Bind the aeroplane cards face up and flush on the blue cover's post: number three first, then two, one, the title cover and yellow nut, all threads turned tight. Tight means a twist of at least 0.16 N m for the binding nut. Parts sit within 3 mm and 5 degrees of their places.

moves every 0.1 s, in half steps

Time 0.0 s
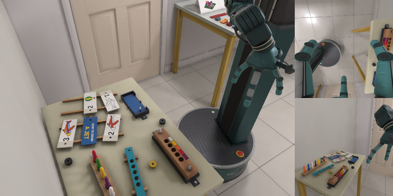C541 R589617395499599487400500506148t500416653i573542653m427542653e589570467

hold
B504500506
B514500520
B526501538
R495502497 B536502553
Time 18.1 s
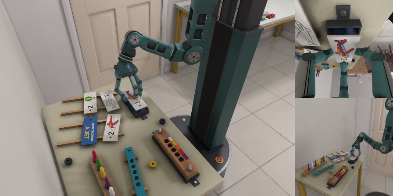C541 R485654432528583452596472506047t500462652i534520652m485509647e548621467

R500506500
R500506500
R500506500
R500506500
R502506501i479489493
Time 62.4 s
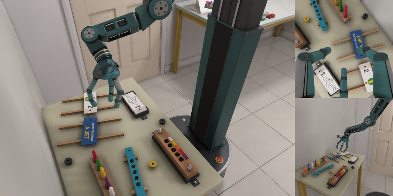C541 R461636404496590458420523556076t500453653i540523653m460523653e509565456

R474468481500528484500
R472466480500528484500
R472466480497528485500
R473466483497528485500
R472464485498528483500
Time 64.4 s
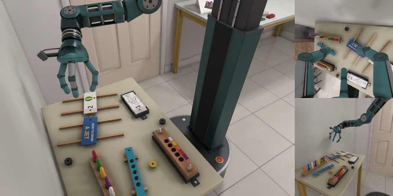C541 R443613393506589455488546588076t500453653i540523653m460523653e500559453

R500532500e500534500
R500542500e500542500
R500550500e497538501
R500546500e496536500
R500540500e498536499
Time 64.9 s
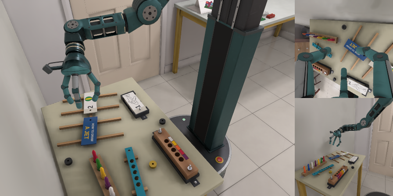C541 R443625393506589455488546588076t500453653i540523653m460523653e500568453

R500534500e500536500
R500534500e500538500
R500536500e500538500
R500540500e498538499
R500538500e500538500
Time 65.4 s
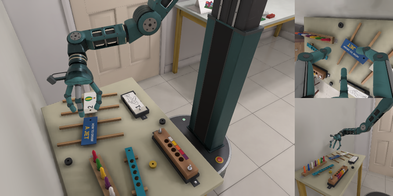C541 R443636393506589455488546588076t500453653i540523653m460523653e500579453

R500536500e500538500
R500536500e500538500
R500538500e500538500
R500536500e500538500
R500536500e500538500
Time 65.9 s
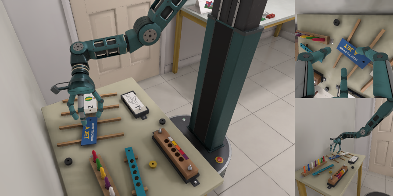C541 R443645393506589455488546588076t500453653i540523653m460523653e500589453

R500536500e500538500
R500528500e500540500
R500516500e502532501
R500506500e500514500
hold
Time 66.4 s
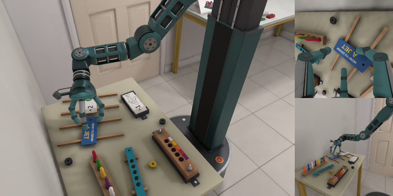C541 R443651393506589455488546588076t500453653i540523653m460523653e500598453

hold
hold
hold
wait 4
R502516501
R501534503
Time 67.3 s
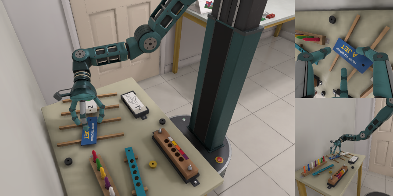C541 R443653393506589455488546588076t500453653i540523653m460523653e500597453

R499540502
R500536500
R500526500501500498500
R500514500
R500508500
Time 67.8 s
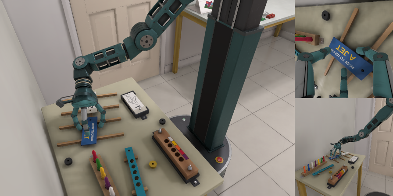C541 R443661393507589455488545588076t500453653i540523653m460523653e497594452

hold
hold
hold
R500502500
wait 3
R499500502t500506500i495497500m505497500
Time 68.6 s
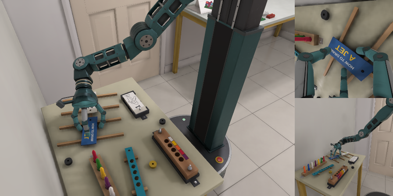C541 R443661393507589455488545588076t500453653i540523653m460523653e496594452

R498502504499500502500t500512500i490494500m510494500
Rt500513500i489494500m511494500
Rt500502499i498499499m502499499
Rt500501498i495497498m505497498
Rt500505497i488493496m512493496
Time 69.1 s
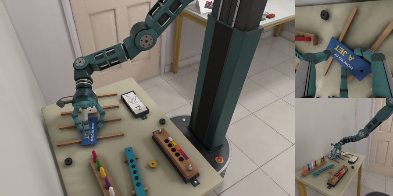C541 R443661394506589455488546588062t500463652i535520653m465520653e496594452

Rt500512496i481489494m519489494
hold
hold
Rt500502500
hold
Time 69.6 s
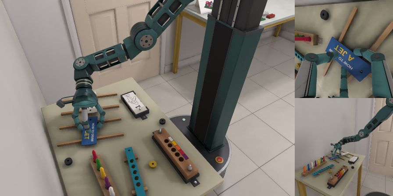C541 R443661394506589455488546588052t500475648i533519652m466519652e496594452

R500496500
R500484500e502488501
R502468501e502470501
R502454501e504460502
R502448501e506462501
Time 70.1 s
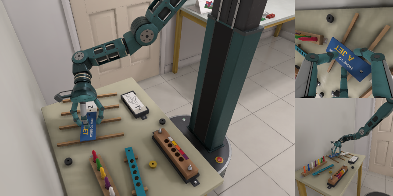C541 R443653394506589455488546588052t500475649i533519652m466519652e497589452

R500452500e504462502
R500460500e500460500
R500460500e500460500
R500460500e500460500
R500462500e500460500
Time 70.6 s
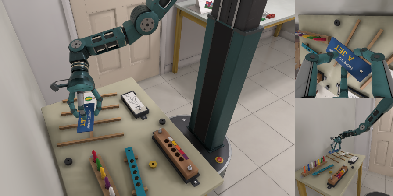C541 R443642394506589455488546588052t500475649i533519652m466519652e498578452

R500470500e496456500
R500484500e494466499
hold
hold
hold
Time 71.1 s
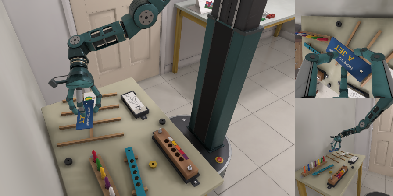C541 R443639394506589455488546588052t500475649i533519652m466519652e497572452

R500500500
hold
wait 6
R504500502502496501500
R508502502503490504500
R512502502502482508500
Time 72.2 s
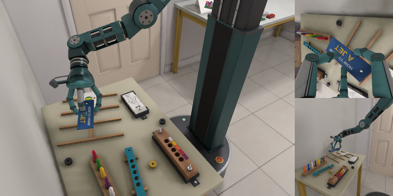C541 R444639394506590456484545588052t500475649i533519652m466519652e497572452

R518504505505474512500
R521506507507470513500
R521506507507468513500
R521504507505468512500
R520506509505468512500
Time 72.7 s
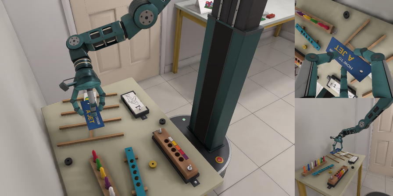C541 R449640396507592462455537582052t500475649i533519652m466519652e497571451

R520506509505468512500
R520506509507468513500
R519508508507468513500
R519508508505468512500
R518508509505468512500
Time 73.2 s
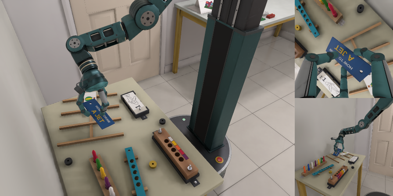C541 R454643398506595469429526565052t500475649i533519652m466519652e497572449

R516508509505468512500
R514508508505468512500
R513508509507468513500
R511508508507468513500
R511508506506468510500
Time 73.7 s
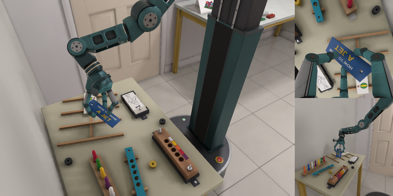C541 R458645401503597476410513541052t500475649i533519652m466519652e499572446

R508506506506468510500
R507506508508468511500
R505506507508468511500
R502506508508468511500
R500506509508468511500
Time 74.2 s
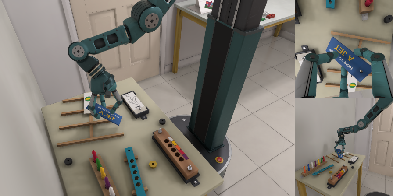C541 R460647403499598482401501511052t500475649i533519652m466519652e500571443

R498504508509468509500
R496502507509468509500
R495502509509468509500
R495502509508468506500
R494502511508466506500
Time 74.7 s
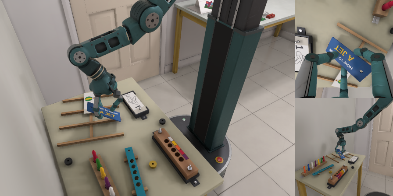C541 R458648406495599489402493480052t500475649i533519652m466519652e499569439

R493500510510466507500
R493500512511468506500
R492500514511468506500
R493500512511466506500
R493500512511468506500
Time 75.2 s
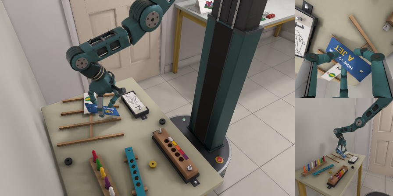C541 R456648410492600496414491449052t500475649i533519652m466519652e499568436

R494500515512468504500
R496500516511468501500
R498500517511468501500
R499502518512466502500
R501502519513468500500
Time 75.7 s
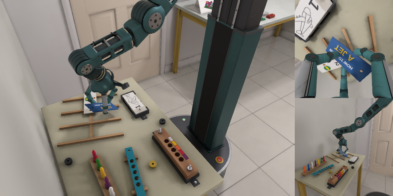C541 R455649414490599503435496424052t500475649i533519652m466519652e501568434

R504502518513468500500
R506504519513468500500
R508504518514468499500
R511506517514468499500
R514504517514468499500
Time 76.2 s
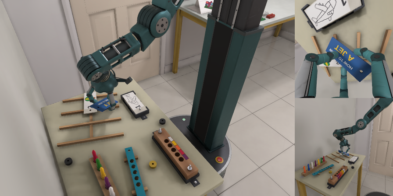C541 R457650420488599513461507408052t500475649i533519652m466519652e507572434

R517506518515470497500
R520506518515470497500
R523504517515470497500
R528504515515470497500
R529506513515470497500
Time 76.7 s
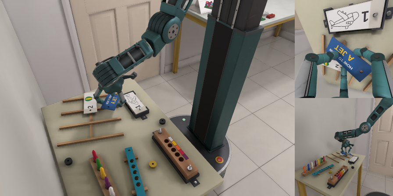C541 R463651425486596523490522403052t500475649i533519652m466519652e516579436

R531506514516470495500
R534504513516470495500
R535504512516470495500
R534504509516470495500
R534504509514470494500
